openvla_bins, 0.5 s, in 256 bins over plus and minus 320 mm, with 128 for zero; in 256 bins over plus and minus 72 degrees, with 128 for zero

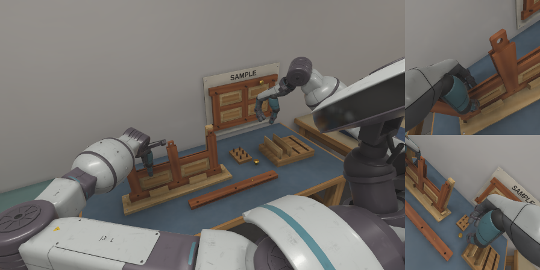R 286 -74 1031, 9 86 50, -63 -34 70, 27, tips 21 34 153, 34 81 155, 9 82 154. L -243 156 1059, 10 86 50, 34 44 -83, 35, tips 21 -30 153, 34 -86 155, 9 -85 155. Base. Camera 1610, -9 -86 -50

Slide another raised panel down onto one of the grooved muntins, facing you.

135 129 138 130 146 138 59 128 128 128 128 128 128 128 128 128 126 111 118 128 129 128 73 128 128 128 128 128 128 128 128 128 128 128 128
